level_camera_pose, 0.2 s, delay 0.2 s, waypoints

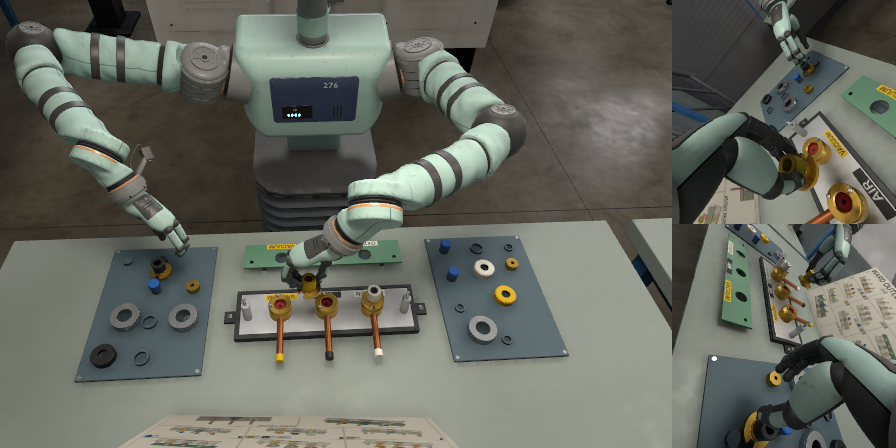R -296 686 546, 0 100 0, 80 0 -60, 40, tips 13 13 105, 20 66 105, 6 65 105. L -31 644 439, 1 100 0, 98 -1 18, 18, tips 12 -24 104, 19 -54 105, 6 -55 105. Base. Camera 771, 2 75 66, 100 -2 0
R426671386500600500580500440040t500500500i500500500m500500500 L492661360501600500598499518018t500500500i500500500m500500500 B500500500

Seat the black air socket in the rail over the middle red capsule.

L485661360501600500600499502004t501483495i499508498m500509496 B500501500
